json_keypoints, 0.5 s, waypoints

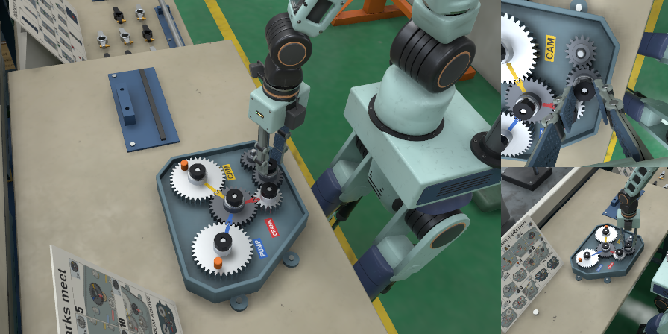R 298 -32 101, 0 -1 -100, -91 -42 0, 31. Base. Camera 605 551 828, -27 -60 -75, -94 34 7
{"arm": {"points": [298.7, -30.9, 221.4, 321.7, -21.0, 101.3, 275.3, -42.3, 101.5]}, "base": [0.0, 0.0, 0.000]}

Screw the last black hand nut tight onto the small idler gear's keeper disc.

{"arm": {"points": [298.5, -31.0, 221.4, 315.8, -23.7, 101.4, 281.1, -39.6, 101.5]}}
